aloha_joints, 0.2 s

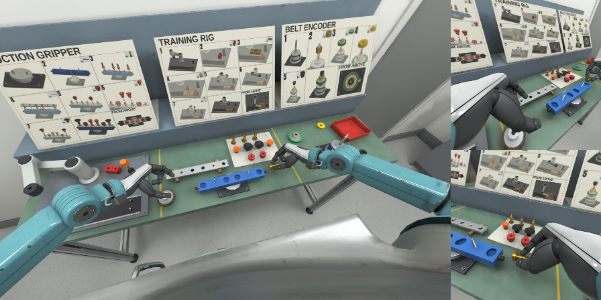R joints -9 61 -20 109 63 -25 33, 383 -284 55, 1 56 -83, 100 -4 -1, 1, tips 15 35 124, 16 58 126, 7 44 67. L joints 15 50 -43 120 50 -37 49, 370 98 112, -15 -65 -74, -98 22 0, 34, tips 15 -13 125, 16 -81 126, 6 -43 74. Torso joints 420. Base. Head -14 54. Camera 106 -18 616, 56 -14 -81, -25 -97 0
[0.264, 0.867, -0.755, 2.086, 0.866, -0.642, 0.847, 0.36, 0.015, -0.013, 0.125, 0.016, -0.081, 0.126, 0.006, -0.043, 0.074, -0.156, 1.061, -0.342, 1.898, 1.095, -0.439, 0.568, 0.01, 0.015, 0.035, 0.124, 0.016, 0.058, 0.126, 0.007, 0.044, 0.067, 0.420, 0.000, 0.000, 0.000, -0.250, 0.950]

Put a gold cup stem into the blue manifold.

[0.264, 0.867, -0.755, 2.085, 0.866, -0.642, 0.847, 0.36, 0.016, -0.012, 0.125, 0.016, -0.081, 0.126, 0.006, -0.043, 0.074, -0.157, 1.041, -0.293, 2.011, 0.836, -0.619, 0.700, 0.00, 0.016, 0.041, 0.122, 0.017, 0.052, 0.124, 0.007, 0.044, 0.067, 0.420, 0.000, 0.000, 0.000, -0.251, 0.950]
